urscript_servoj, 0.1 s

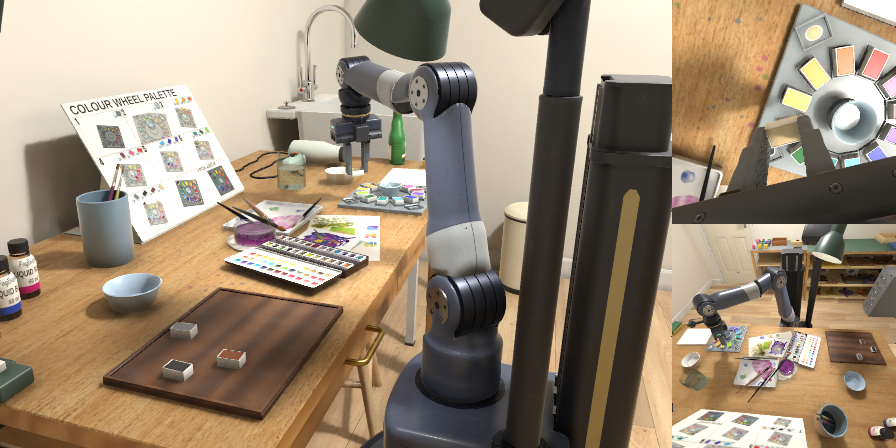R joints 45 21 62 -5 91 7, 375 -337 82, 2 -13 -99, -79 -61 7, 29. Torso joints 128. Base. Camera -57 970 402, 33 -89 -32, -94 -35 -1
servoj([0.7815, 0.3630, 1.0894, -0.0789, 1.5864, 0.1176])
rq_move(188)
set_torso([0.128])
set_base([0.000, 0.000, 0.0000])

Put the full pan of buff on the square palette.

servoj([0.8562, 0.4741, 0.9591, -0.0782, 1.5906, 0.0031])
rq_move(209)
set_base([0.000, 0.000, -0.0001])
